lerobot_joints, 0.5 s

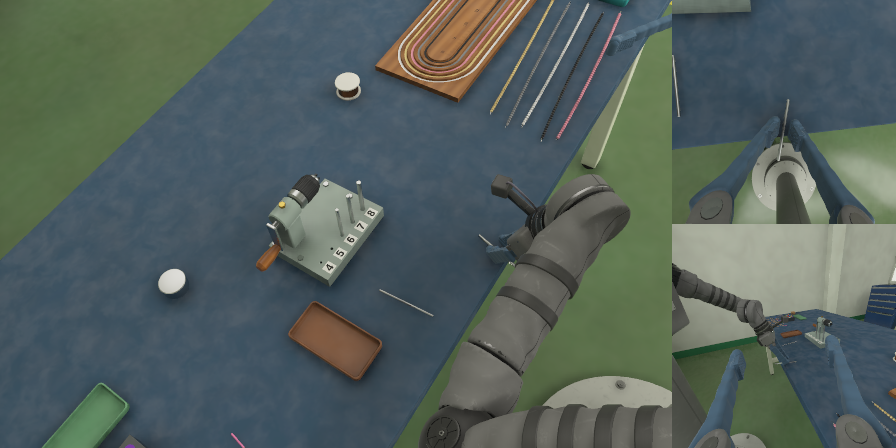R joints -15 28 33 128 -92 97 -90, 355 -243 231, 33 94 -7, 94 -32 9, 124. L joints 55 27 -83 125 72 -115 -67, 437 21 21, 42 -11 -90, -25 -97 0, 14. Camera 280 534 918, 40 -38 -83, -81 -57 -12
{"right_j1.pos": -14.8, "right_j2.pos": 28.2, "right_j3.pos": 32.8, "right_j4.pos": 128.3, "right_j5.pos": -91.6, "right_j6.pos": 97.0, "right_j7.pos": -89.8, "right_grip.pos": 100, "left_j1.pos": 55.5, "left_j2.pos": 27.0, "left_j3.pos": -82.6, "left_j4.pos": 124.7, "left_j5.pos": 72.1, "left_j6.pos": -114.6, "left_j7.pos": -66.8, "left_grip.pos": 11}

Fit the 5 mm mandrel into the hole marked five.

{"right_j1.pos": -14.8, "right_j2.pos": 28.2, "right_j3.pos": 32.8, "right_j4.pos": 128.3, "right_j5.pos": -91.6, "right_j6.pos": 97.0, "right_j7.pos": -89.8, "right_grip.pos": 100, "left_j1.pos": 52.3, "left_j2.pos": 29.1, "left_j3.pos": -86.2, "left_j4.pos": 130.4, "left_j5.pos": 65.9, "left_j6.pos": -116.0, "left_j7.pos": -62.8, "left_grip.pos": 11}
